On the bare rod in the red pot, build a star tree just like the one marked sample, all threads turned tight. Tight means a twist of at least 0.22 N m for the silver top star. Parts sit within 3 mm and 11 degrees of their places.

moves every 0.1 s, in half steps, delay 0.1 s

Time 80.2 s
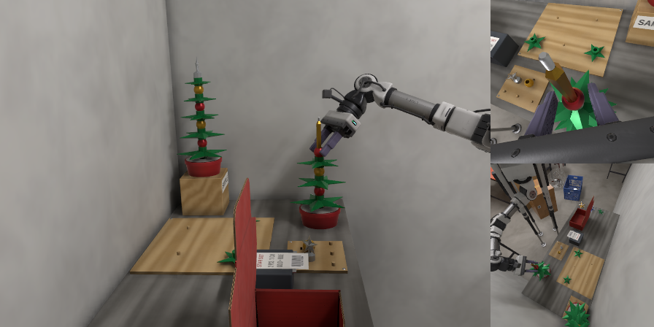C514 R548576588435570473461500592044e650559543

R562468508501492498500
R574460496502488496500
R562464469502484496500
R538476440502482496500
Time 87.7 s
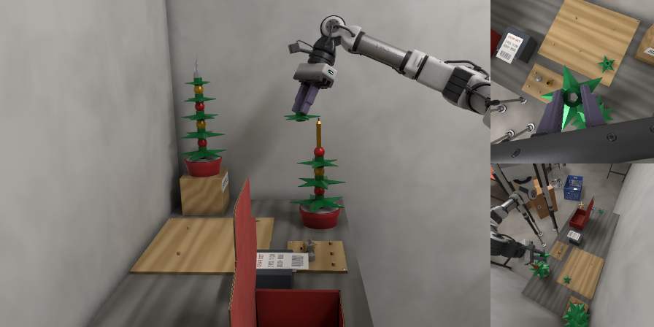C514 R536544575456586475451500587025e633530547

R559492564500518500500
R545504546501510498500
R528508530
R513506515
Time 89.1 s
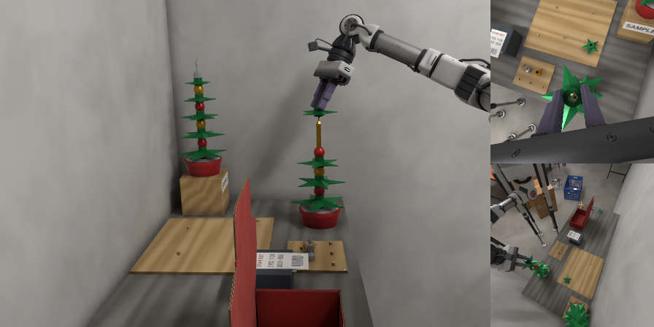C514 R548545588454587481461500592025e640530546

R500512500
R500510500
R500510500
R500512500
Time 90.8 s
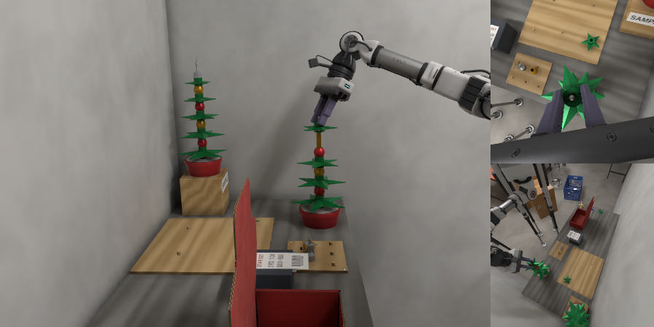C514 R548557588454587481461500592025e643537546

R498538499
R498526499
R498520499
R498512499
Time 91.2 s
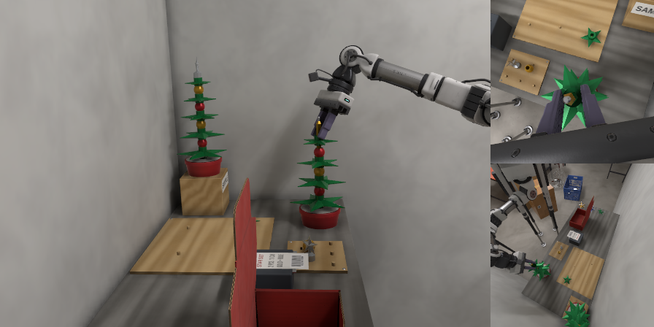C514 R548565588454587481461500592025e644542546

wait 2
R498502499500500500519
hold
R498500499
hold
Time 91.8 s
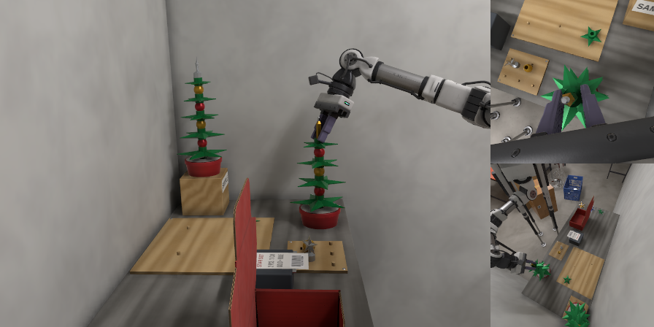C514 R548567588454587481461500592025e644543546

hold
hold
R504498502
R520492505
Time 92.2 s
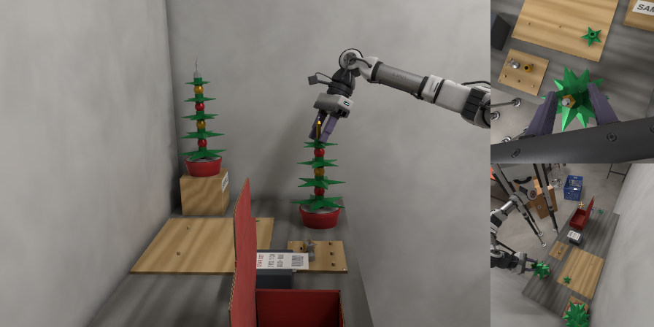C514 R548567588454587481461500592044e644542546

R540484503
R556476483500490500500
R559474456500476500500
R540476426500464500500
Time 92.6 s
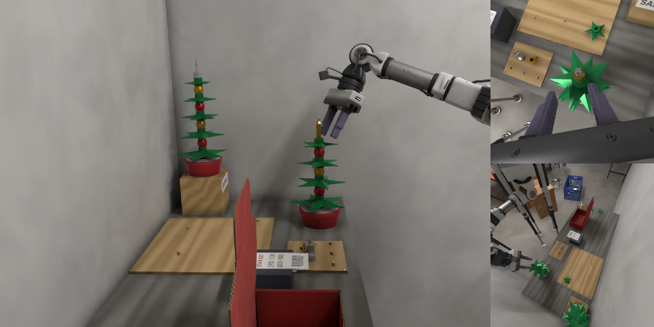C514 R555564587455587480459500591044e649542545

R514482401498456499500
R485492392498448499500
R463504396498444499500
R448524406498442499500e450502515
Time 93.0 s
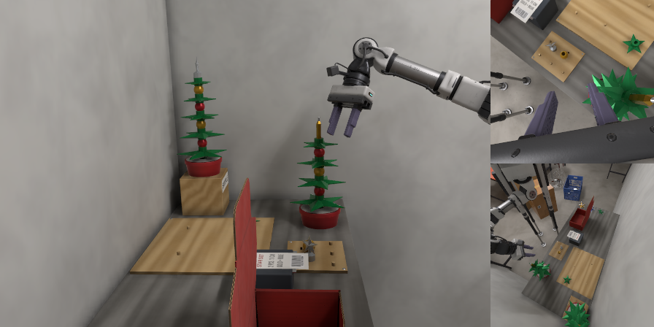C514 R558560566464587465430500571044e653543543

R445542418498442499500e448494514
R449556433500442500500
R453568444499444502500e438510512
R458580453497444501500e437510509
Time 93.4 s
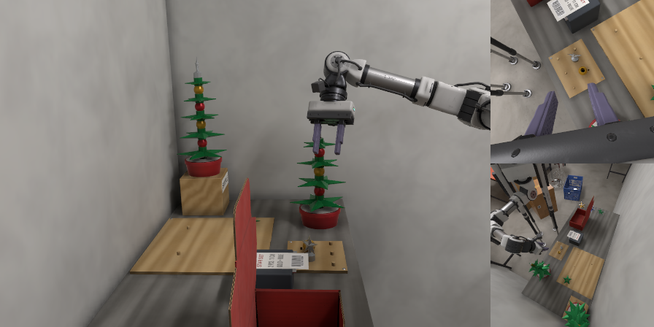C514 R547570549482587454407500536044e642543547

R462588459500444500500e431520506
R465596465500444500500e430520504
R470600469500446500500e434512501
R479602473500450500500e442520498
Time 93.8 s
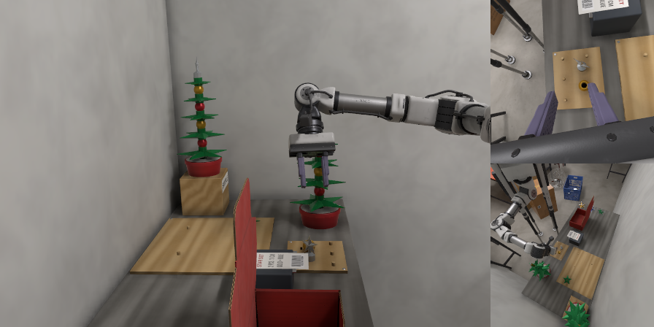C514 R540586542500586450400500500044e627547548

R483602475501456503500
R487594481501464503500
R490580487500474500500
R495558491500486500500
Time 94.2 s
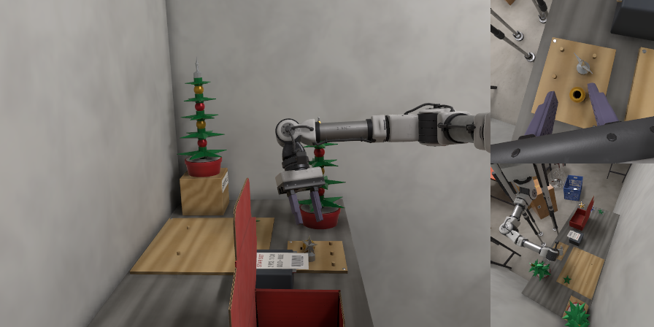C514 R536610536517586453406499465044e616553547

R498540495
R499520497
R499506497
hold
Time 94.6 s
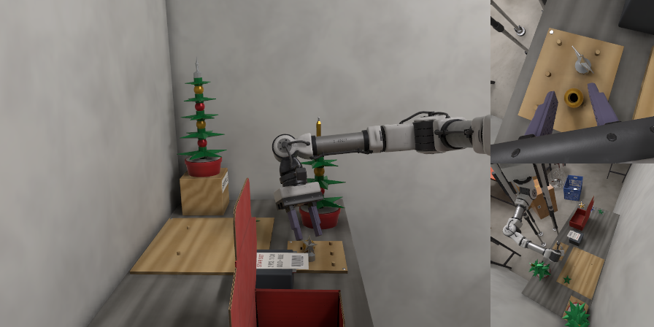C514 R535617535519586453408499462044e614557546

hold
hold
R499504502501500498500
R501508503
R501512503
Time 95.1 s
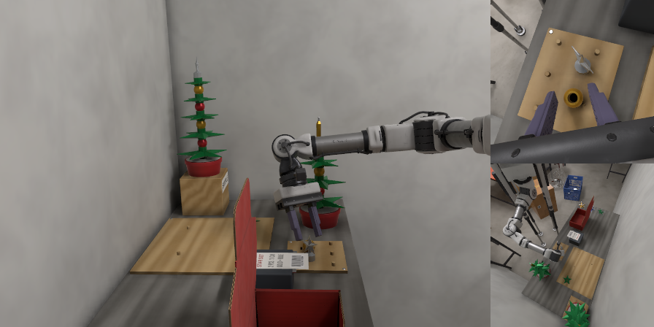C514 R535618535519586454408500462044e613557546

R502512501
R502512501
R502510501
R501510503
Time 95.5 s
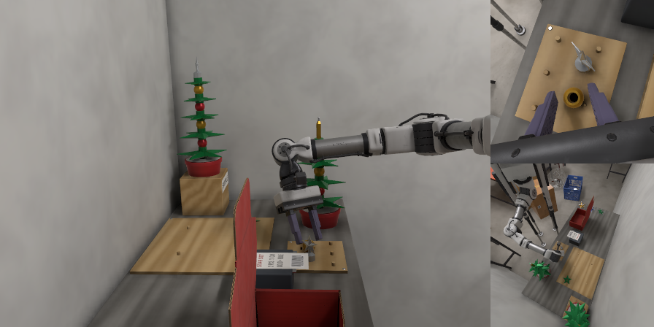C514 R536620535519586454408500462044e613558546

R500510500
R500512500
R500512500
R500510500
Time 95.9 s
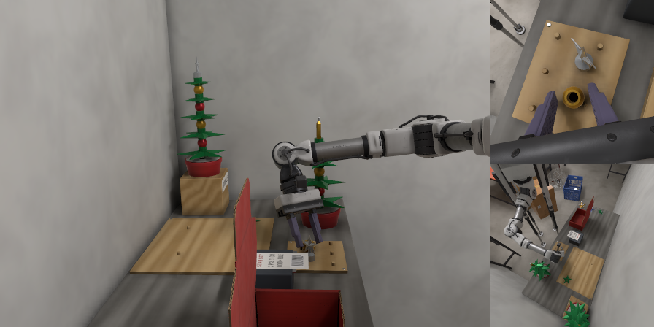C514 R536622535520586454408500462044e613560546

R500510500
hold
hold
R500500500500500500476
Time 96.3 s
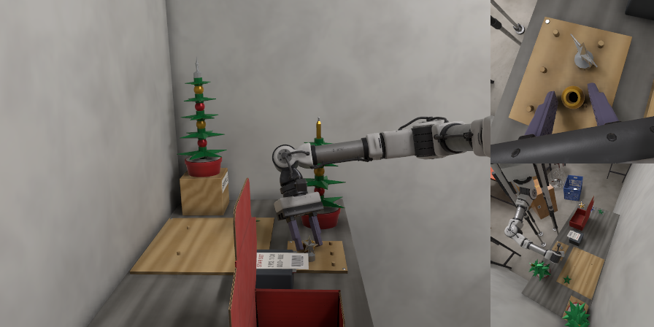C514 R536624535520586454408500462044e613561546

hold
hold
hold
hold
hold
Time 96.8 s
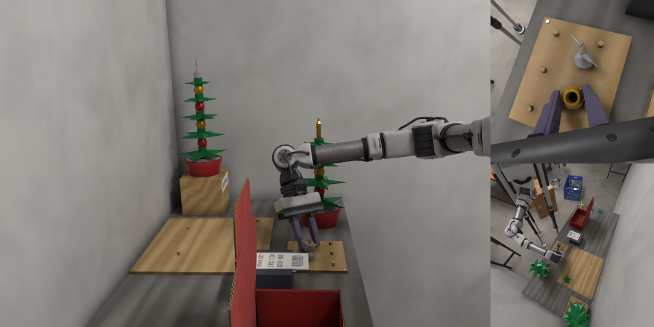C514 R536624535520586454408500462030e613561546

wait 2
R500476500
R500448500
R502418505500510500500
R506402511500522500500
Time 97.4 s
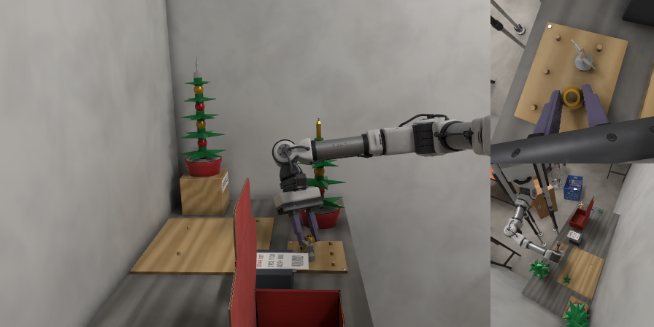C514 R536619536519587454408500462030e614558546

R510392522500536500500
R512390532500546500500
R512394541500554500500
R510400546498558499500
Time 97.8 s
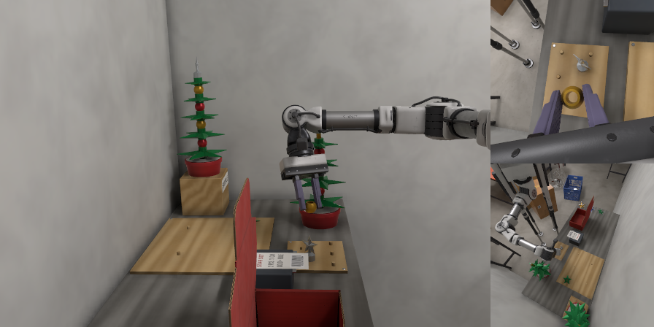C514 R537600539510587451402500480030e622548548

R510404551498558499500
R509408552500558500500
R510412555500558500500
R512416560500558500500
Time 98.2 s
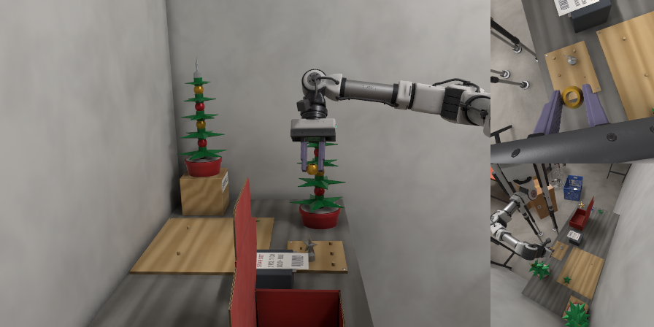C514 R540576550487587452404500528030e632539548

R514416566500558500500
R515416570500558500500
R518420578502556501500
R521428584502552501500
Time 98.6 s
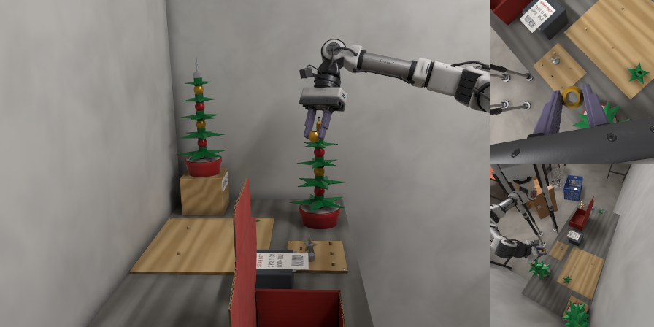C514 R543558564468587462424501565030e640529546

R522446587500544500500
R519466581500534500500e499472493
R512488562502518501500
R506500540502506501500
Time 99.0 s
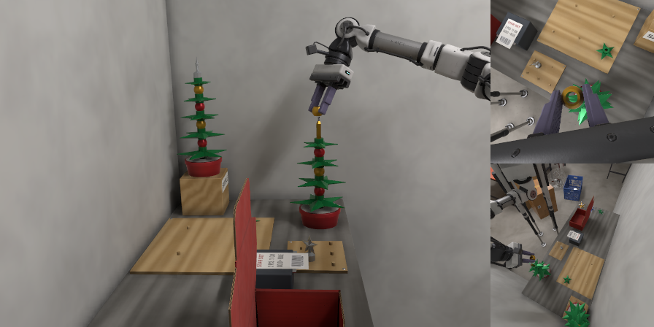C514 R547546582457586474449500586030e642522544

R502504521
hold
hold
hold
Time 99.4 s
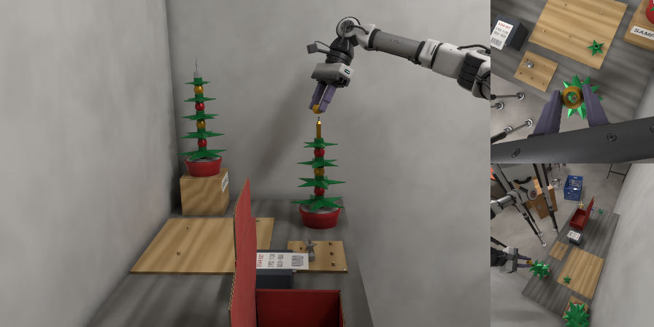C514 R548546588456587476452500587030e640521545

R502502501
R502504501
R502508501
R502510501
R502510501498500499500
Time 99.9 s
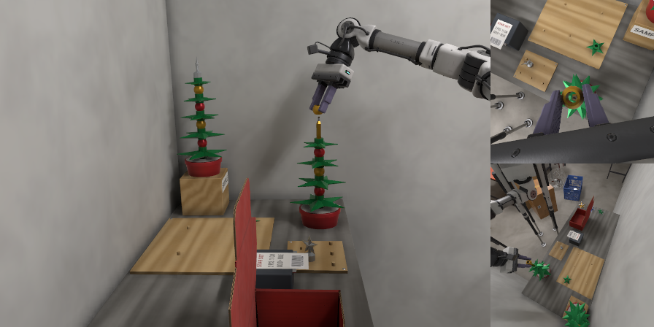C514 R548547588456587476452500587030e640522545

R500510500
R500512500
R500512500
R500512500
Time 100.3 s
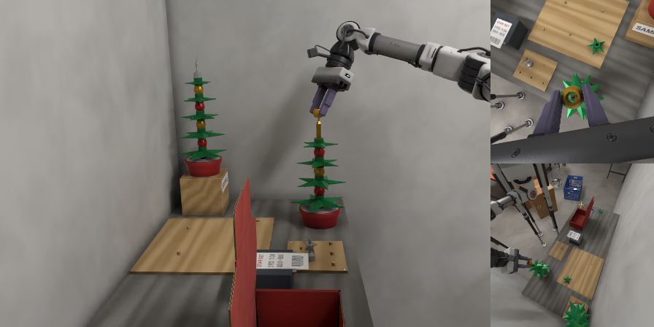C514 R548549588456587475452500587030e640523545

R500510500
R500510500
R500510500
R500512500
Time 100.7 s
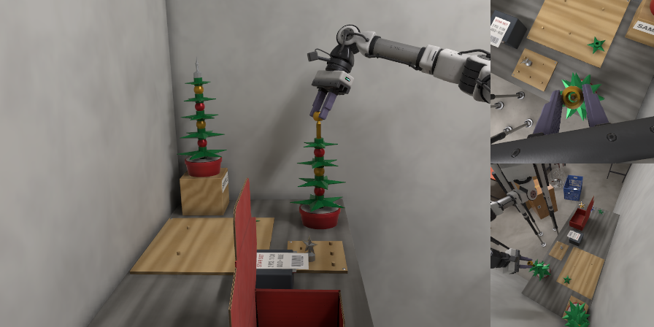C514 R548551588456587475452500587030e641524545

R500512500
R500510500
R500510500
R500508500
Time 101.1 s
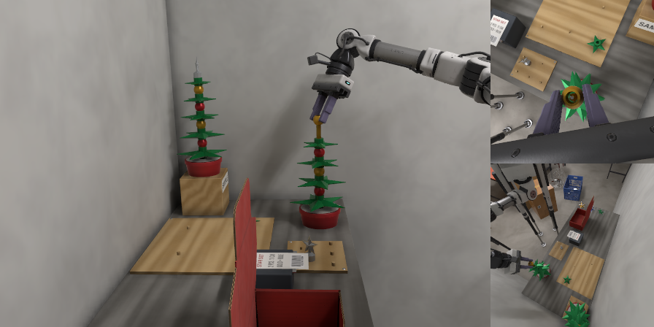C514 R549554588456587475452500587030e641525545

hold
hold
hold
R500514500
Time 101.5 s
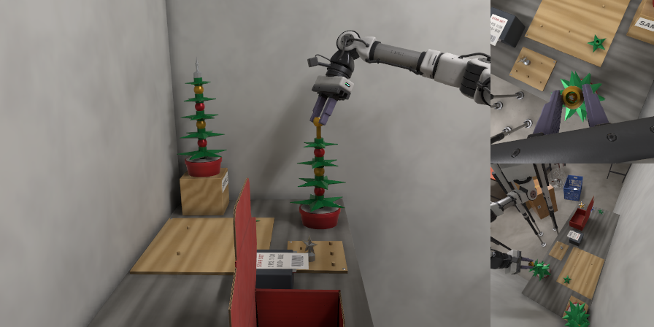C514 R549555588456587475452500587030e642526545

R500528500
R500534500
R500530500
R500524500
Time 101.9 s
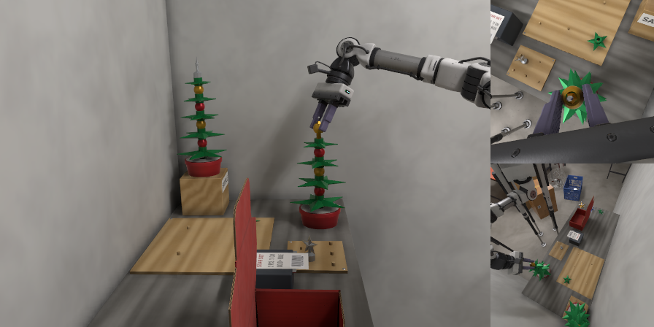C514 R548560588456587475451500587030e643528545

R500520500
hold
hold
hold
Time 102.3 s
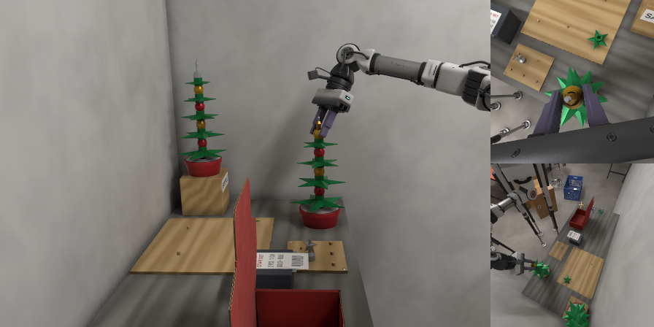C514 R548563588456586475451500587030e643530546

R500500500500500500514
hold
hold
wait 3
R510494507
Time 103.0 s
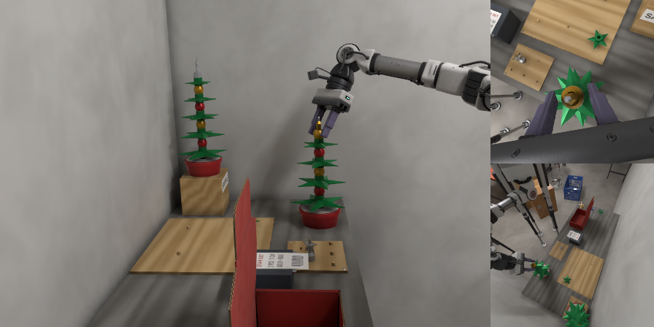C514 R548563588456586475451500587044e643530546

R527482514
R537460521500506500500
R537436521500518500500
R512424516500528500500
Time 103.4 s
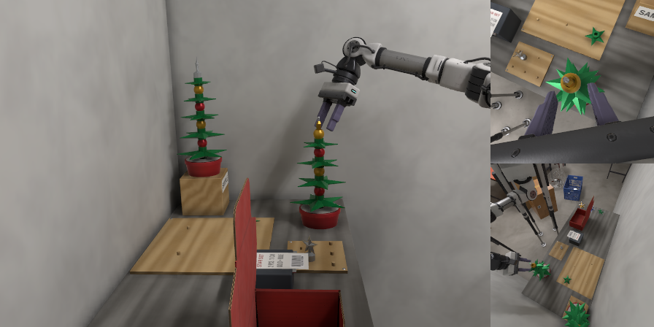C514 R554558591455586477454500589044e645529545

R477426507501534498500
R434446501501540498500
R402472498500546500500
R390504497500552500500
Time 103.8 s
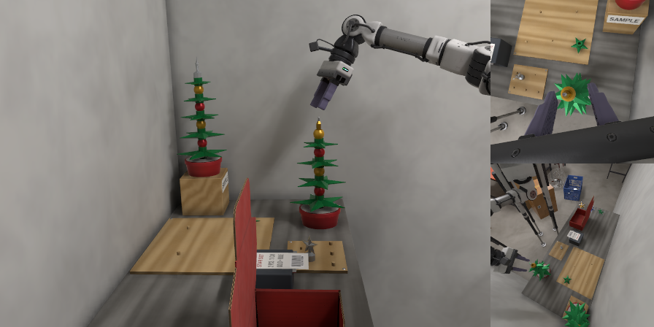C514 R546544592451587490480500598044e644519543

R391532499500556500500
R399554501502558501500
R410568501502560501500
R419580501502560501500
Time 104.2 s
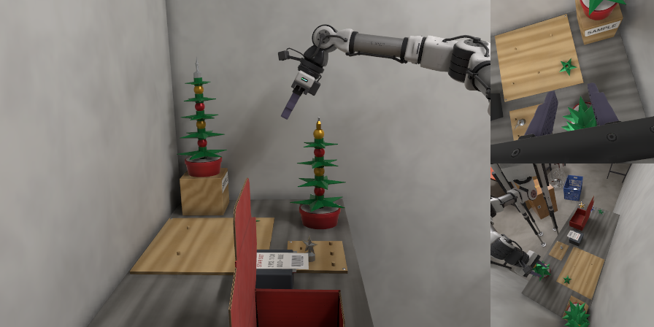C514 R524551592451587510520500598044e633515544

R428588500500560500500
R436596500500560500500
R445602500503560499500
R451606498503558499500
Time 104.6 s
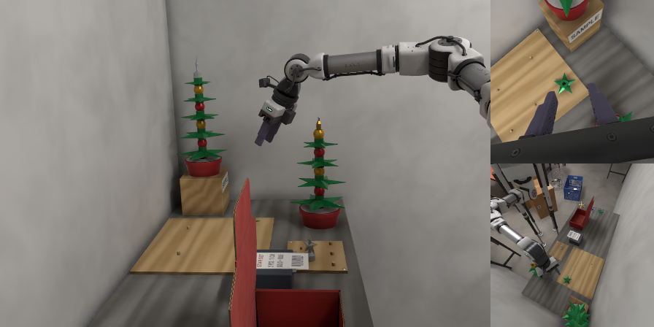C514 R509570592460587529560500580044e620513544

R456610496500556500500
R463614494500554500500
R469614495503550499500
R475610493503542499500
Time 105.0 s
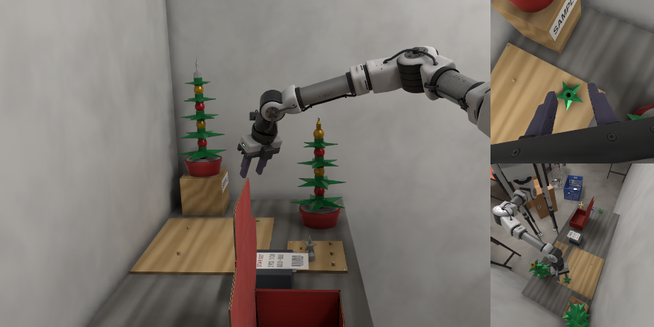C514 R500593591475587543586500551044e602518543

R479598493500534500500
R485580495500522500500
R490556498501510498500
R495532498
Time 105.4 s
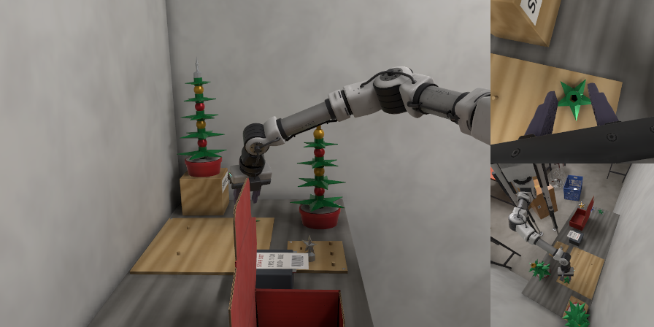C514 R496612590484587547595500531044e589529540

R498512499
hold
hold
R500502500
R501506498
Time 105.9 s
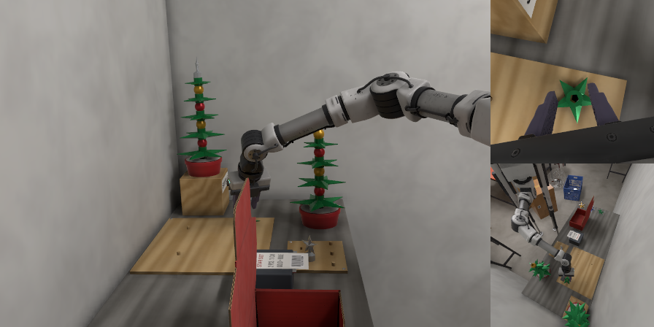C514 R496614590485587547595499531044e587532540

R501510498499500502500
R501510498
R501510498
R499510497
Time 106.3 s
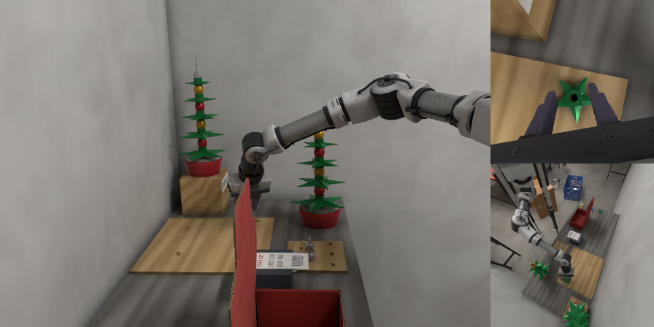C514 R496616590484587547595500531044e587533540

R498512499
R498510499
R500510500
R500510500
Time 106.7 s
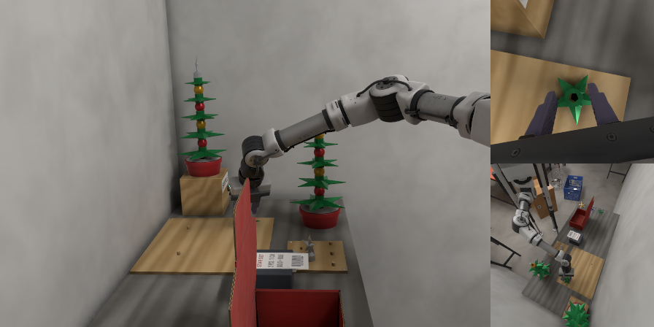C514 R496618590484587547595500531044e587534540

R500512500
R500512500
R500510500
hold
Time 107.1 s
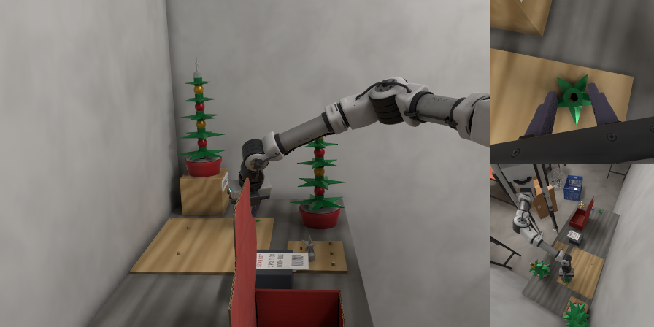C514 R496621589484587547595500531044e586535540

hold
R502500501500502500472
hold
R500500500
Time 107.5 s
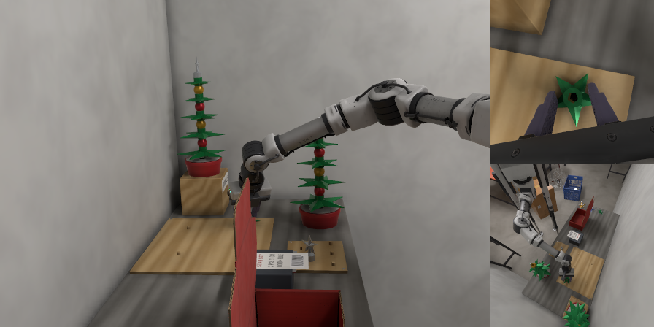C514 R496621589484587547595500531044e586536540

hold
hold
hold
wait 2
R500476500e503480499
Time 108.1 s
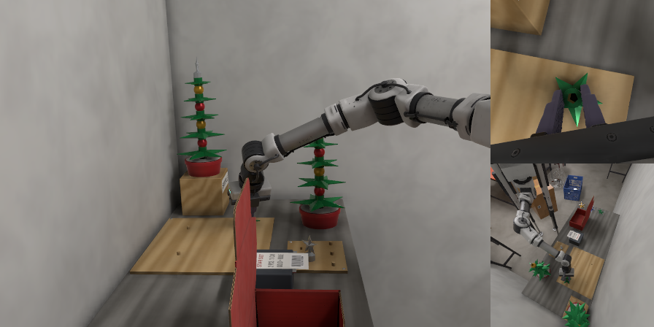C514 R496621589485587547595500530025e586536540

R503448499500496500500e513460501
R512416497500484500500
R520398494500470500500
R529390493500454500500
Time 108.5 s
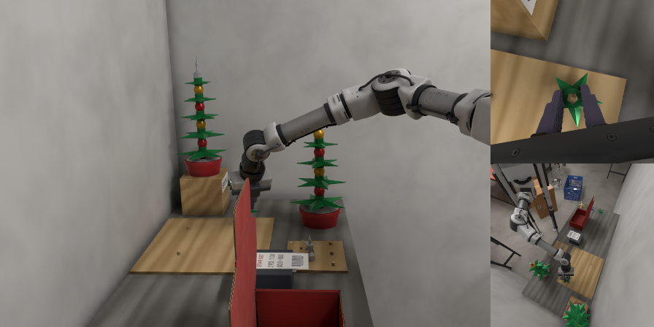C514 R497611589482587547594500535025e590528541

R535394491500444500500
R534402493500440500500
R533408495500438500500
R533414495497438501500
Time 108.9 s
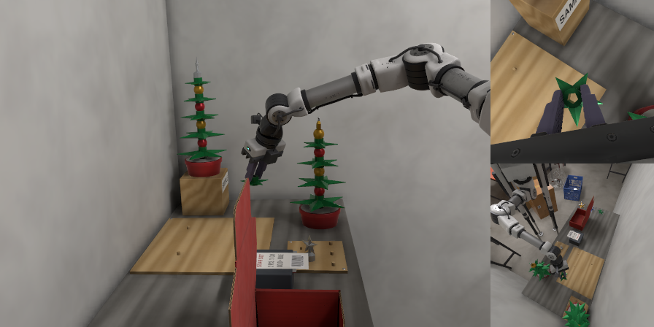C514 R503589588467586538575500566025e608516543

R535416496497438501500
R536420498500438500500
R538420499500436500500
R540422498499436502500
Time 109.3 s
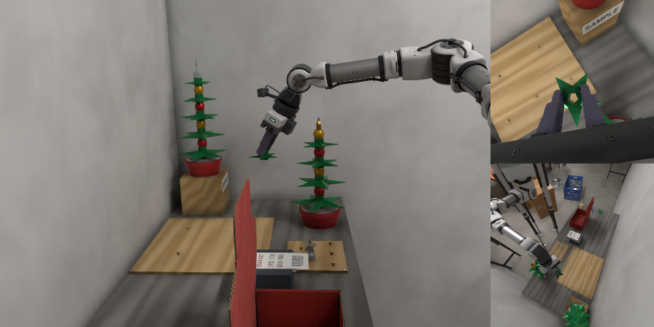C514 R510573587455587522544500590025e623515544

R545424498499438502500
R552426501500438500500
R561428501500438500500
R575434503498438499500
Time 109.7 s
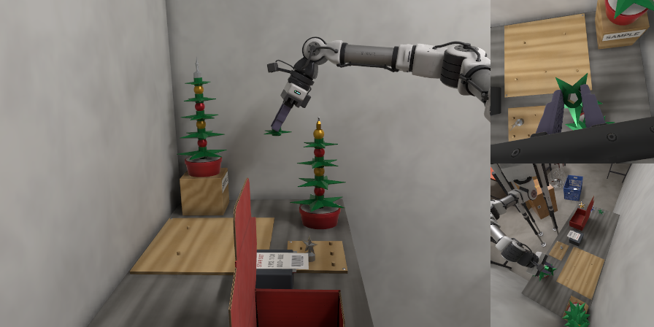C514 R520555587450586498494499600025e629518545

R589442503498440499500
R593462502500448500500
R589484503500458500500
R570500501498476499500
